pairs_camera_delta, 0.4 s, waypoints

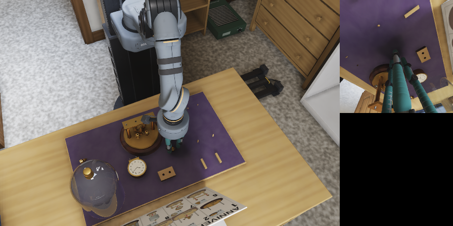R 9 119 1030, -1 54 84, 55 71 -45, 29. Base. Camera 975, 0 -54 -84

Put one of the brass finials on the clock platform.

position x=+1 y=+12 z=+19 rotation rx=-0.5 ry=+0.4 rz=+1.0 grip=+3
